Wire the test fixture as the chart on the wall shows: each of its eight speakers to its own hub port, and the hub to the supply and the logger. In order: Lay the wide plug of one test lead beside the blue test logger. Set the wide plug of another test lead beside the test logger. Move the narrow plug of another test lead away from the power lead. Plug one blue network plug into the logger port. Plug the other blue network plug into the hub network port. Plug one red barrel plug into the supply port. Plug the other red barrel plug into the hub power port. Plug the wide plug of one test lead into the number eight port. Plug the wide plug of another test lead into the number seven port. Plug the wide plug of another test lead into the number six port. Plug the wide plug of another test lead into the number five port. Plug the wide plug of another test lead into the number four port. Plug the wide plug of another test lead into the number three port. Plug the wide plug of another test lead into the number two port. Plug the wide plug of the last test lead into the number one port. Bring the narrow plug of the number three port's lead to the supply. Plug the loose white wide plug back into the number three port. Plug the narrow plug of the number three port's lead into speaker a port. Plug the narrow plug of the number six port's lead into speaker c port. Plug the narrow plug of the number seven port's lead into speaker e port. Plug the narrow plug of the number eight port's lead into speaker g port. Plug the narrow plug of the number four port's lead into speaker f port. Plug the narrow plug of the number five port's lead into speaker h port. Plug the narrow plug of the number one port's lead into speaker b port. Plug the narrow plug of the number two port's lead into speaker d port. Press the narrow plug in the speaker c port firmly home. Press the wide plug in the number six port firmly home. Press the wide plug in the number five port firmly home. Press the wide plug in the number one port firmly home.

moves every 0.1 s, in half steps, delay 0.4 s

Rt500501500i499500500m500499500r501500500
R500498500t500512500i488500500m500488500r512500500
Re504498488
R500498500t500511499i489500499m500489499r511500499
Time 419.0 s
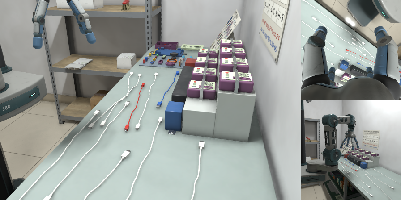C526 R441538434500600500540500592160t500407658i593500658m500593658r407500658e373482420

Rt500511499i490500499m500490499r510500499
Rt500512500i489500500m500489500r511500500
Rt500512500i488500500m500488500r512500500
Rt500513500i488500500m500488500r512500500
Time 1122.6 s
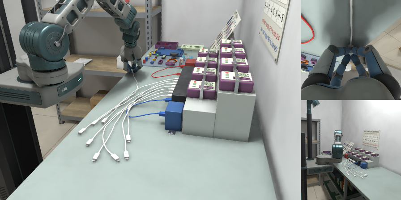C526 R476612577497590543414476545009t500483659i516500658m500512658r488500658e450509500

Rt500511495i485500493m500486492r513500492
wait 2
R500498500
R500494500
R500484500t500509496i487500494m500489494r510500494
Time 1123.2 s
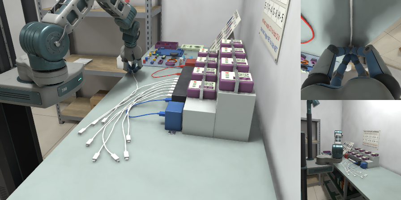C526 R476612577497590543414476545007t500484658i516500658m500509658r490500658e450509500

R500472500500502500500t500506497i491500496m500493496r507500496
R506464496500506500500i492500496m500494497r505500497
R513464491498514499500
R522472484497524501500r506500497
R528480481496530503500
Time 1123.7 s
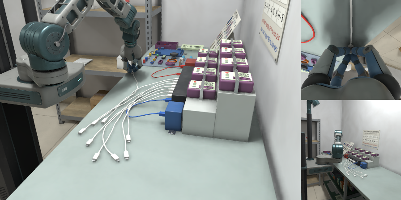C526 R476611577497590543414476545006t500484658i516500658m500509658r490500658e450509500

R534488477495536504500t500505498
R537490476496538503500t500506497i490500495m500493496r508500496
R535492475496540503500i488500495m500491495r509500495
R535492475498540504500i490500495m500493496r507500496
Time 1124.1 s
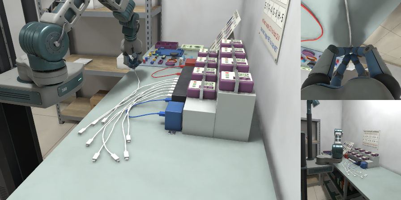C526 R479604575501590543419476553006t500484658i517500659m500510658r489500658e448505497

R535492475498538504500i488500494m500492495r509500495e496498491
R536492473495538504500t500507497i487500494m500490495r510500495e496504494
R535490475495538504500t500506498i488500495m500492496r508500496
R536490478498540504500i489500495m500493496r507500496
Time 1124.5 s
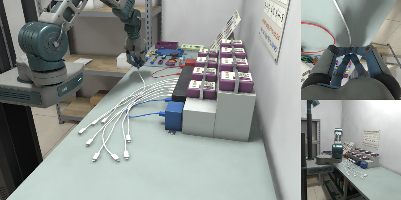C526 R487602570510592539437476574006t500485658i517500659m500509658r489500658e447503495

R537490476498540504500t500506497i488500494m500492495r508500495
R538490474498538504500i487500494m500490495r510500495
R541482472498538504500t500507496i485500492m500489494r511500494
R544474471497538505500t500504498i489500495m500493497r507500497
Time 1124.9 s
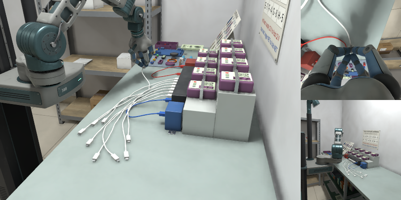C526 R496600564518593532465476591005t500486658i518500659m500509658r489500657e446502493

R544468471497538505500t500503498i490500495m500494497r506500497
R546466472495538504500
R540472474495538506500r506500497
R535480480495538506500r507500497
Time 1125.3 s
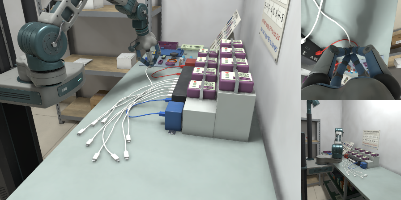C526 R504596558524594525494476597004t500486657i518500659m500509657r490500657e448502492

R531486482495538506500r506500497
R528490485496540507500t500505498i489500495m500493496r507500496
R526492484497540505500t500504499i491500496m500494497r506500497
R524492483497538505500i490500496m500493497r507500497
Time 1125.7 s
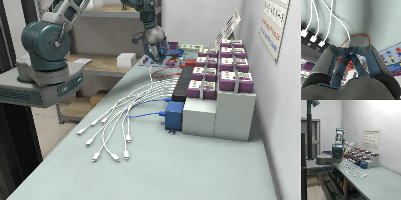C526 R513590552525596515522479595005t500486657i518500659m500510658r489500657e452501494

R527492482498538508500i491500496m500494497r506500497
R530492481498538508500
R533496479499538506500t500504498i490500496r507500497e528520512
R537498476499536506500
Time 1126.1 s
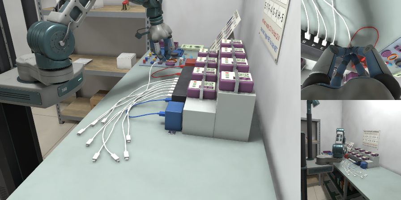C526 R519588548523597506550483585005t500486657i518500659m500510657r489500657e456503497

R543502473501534507500
R546508476502530505500
R541520481501522503500
R535526484500512500500
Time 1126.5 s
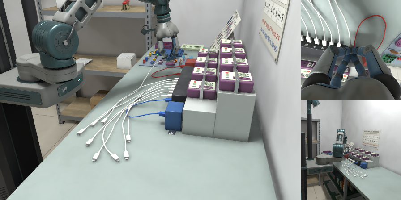C526 R526587544518598499572487568005t500486658i517500659m500510658r489500658e462506499

R527528491500504500500
R518526496
R508520497
R503514499
